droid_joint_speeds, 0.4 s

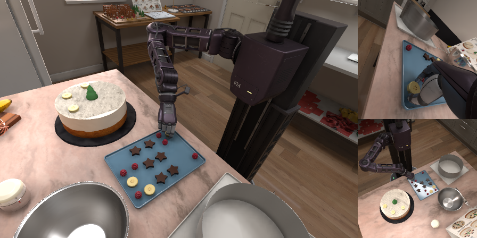R joints 89 49 -105 124 68 -40 19, 415 -42 17, 1 3 -100, 44 90 4, 17, tips 12 18 105, 12 59 106, 5 36 60, -8 34 53, -18 33 48. Torso joints 614. Base. Camera 705 366 527, -47 -59 -66, -83 54 11

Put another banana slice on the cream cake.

[0.15, 0.03, 0.08, 0.06, 0.16, -0.13, 0.06, 0.98, 0.000, 0.000, 0.000, 0.000, 0.000, 0.000, 0.000, 0.000, 0.000, 0.000, 0.000, 0.000, 0.000, 0.003, 0.000, 0.000, 0.000, 0.000, 0.000]
